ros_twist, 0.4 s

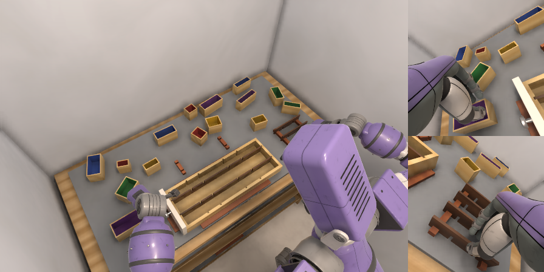R 348 -444 90, -1 0 -100, 100 -7 -1, 13, tips 14 28 124, 21 56 126, 4 56 126, -10 40 67. L 572 298 185, -1 0 -100, -100 0 1, 14, tips 14 -28 124, 21 -56 125, 4 -57 126, -10 -40 66. Base. Camera 168 401 1104, 42 -40 -81, -68 -73 0

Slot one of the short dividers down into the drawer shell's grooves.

right_twist: {linear: {x: 0.002, y: 0.002, z: -0.048}, angular: {x: 0.00, y: 0.00, z: 0.02}}
right_gripper: {position: 0.019}
right_thumb: {thumb_x: 0.004, thumb_y: 0.002, thumb_z: 0.000}
right_index: {index_x: 0.004, index_y: 0.010, index_z: 0.000}
right_middle: {middle_x: 0.002, middle_y: 0.011, middle_z: 0.000}
right_ring: {ring_x: 0.000, ring_y: 0.000, ring_z: 0.000}
left_twist: {linear: {x: 0.000, y: 0.000, z: 0.000}, angular: {x: 0.00, y: 0.00, z: 0.00}}
left_gripper: {position: 0.014}
left_thumb: {thumb_x: 0.000, thumb_y: 0.000, thumb_z: 0.000}
left_index: {index_x: 0.000, index_y: 0.000, index_z: 0.000}
left_middle: {middle_x: 0.000, middle_y: 0.000, middle_z: 0.000}
left_ring: {ring_x: 0.000, ring_y: 0.000, ring_z: 0.000}
cmd_vel: {linear: {x: 0.000, y: 0.000}, angular: {z: 0.000}}
